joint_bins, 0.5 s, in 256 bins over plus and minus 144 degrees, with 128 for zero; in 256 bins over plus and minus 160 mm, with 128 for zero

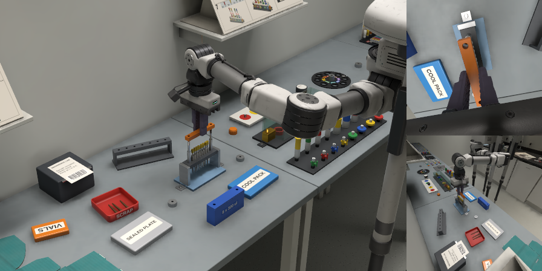R joints -90 98 84 100 -98 -94 -100, 632 326 162, 0 0 -100, 100 0 0, 15. Torso joints 670. Base. Camera -413 1424 1038, 59 -63 -51, -73 -68 0

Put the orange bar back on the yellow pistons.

128 127 129 128 129 129 128 21 128 128 128 128
